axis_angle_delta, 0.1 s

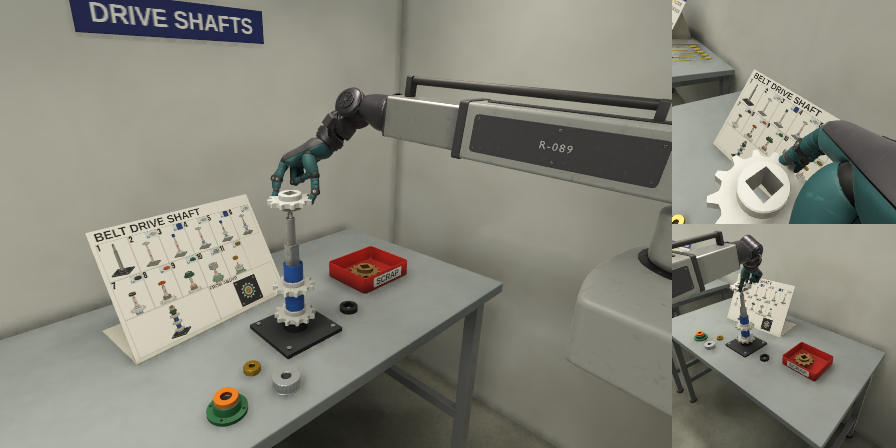R 682 297 331, -21 31 -93, 83 55 0, 71, tips 15 4 122, 24 88 123, 6 93 123, -8 28 65, -17 31 57. Base. Camera -82 680 560, 79 -51 -33, -55 -84 -1

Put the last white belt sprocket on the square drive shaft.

position: 0.0 0.0 -0.6; rotation: 0.34 0.84 -0.43 1.2; gripper: 5.7; thumb: 0.2 2.4 -0.2; index: -0.1 -1.3 0.1; middle: 0.0 -1.4 -0.1; ring: 0.0 0.0 -0.1; little: 0.1 0.0 0.1
base: 0.0 0.0 0.0
